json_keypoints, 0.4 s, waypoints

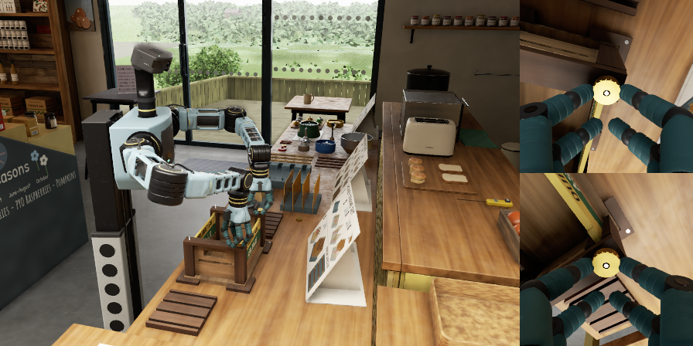R 369 -246 953, -6 -5 -100, 67 -74 0, 21, tips 18 -18 131, 19 18 131, -19 10 128, -19 -10 129. L 447 1 953, 0 -8 -100, 100 -1 0, 21, tips 19 19 131, 19 -19 131, -19 -11 129, -19 10 129. Base. Camera 450 -1539 1676, 0 94 -35, 100 0 0
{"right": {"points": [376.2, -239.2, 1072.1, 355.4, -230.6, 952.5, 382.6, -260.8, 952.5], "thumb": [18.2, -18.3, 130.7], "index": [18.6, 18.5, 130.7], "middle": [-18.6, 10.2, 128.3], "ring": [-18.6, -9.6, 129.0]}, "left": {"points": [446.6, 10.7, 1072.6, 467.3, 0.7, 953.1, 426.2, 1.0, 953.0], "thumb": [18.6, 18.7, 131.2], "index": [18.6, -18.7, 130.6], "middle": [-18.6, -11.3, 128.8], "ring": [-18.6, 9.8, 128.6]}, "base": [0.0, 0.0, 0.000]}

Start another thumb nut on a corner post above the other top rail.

{"right": {"points": [375.3, -231.3, 1071.3, 369.8, -215.8, 951.7, 361.2, -240.0, 951.7], "thumb": [18.3, -13.1, 129.1], "index": [18.6, 9.7, 127.9], "middle": [-18.6, 10.4, 127.9], "ring": [-18.6, -9.3, 129.2]}, "left": {"points": [439.5, 16.2, 1072.1, 436.5, 0.1, 952.5, 424.6, 23.3, 952.5], "thumb": [18.7, 13.3, 129.8], "index": [17.6, -10.8, 127.8], "middle": [-18.6, -11.6, 128.9], "ring": [-18.6, 10.1, 128.7]}}
